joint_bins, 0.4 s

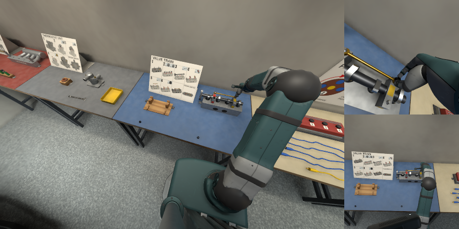R joints 12 39 93 11 0, 693 -118 147, -1 0 -100, 98 -21 -1, 2, tips 16 34 124, 16 58 125, 6 44 64. Torso joints 702. Base. Camera 7 191 780, 52 14 -84, 26 -97 0

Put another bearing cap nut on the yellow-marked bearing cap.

128 128 128 127 128 8 127 118 130 127 138 130 128 128 130 128 128 128 128
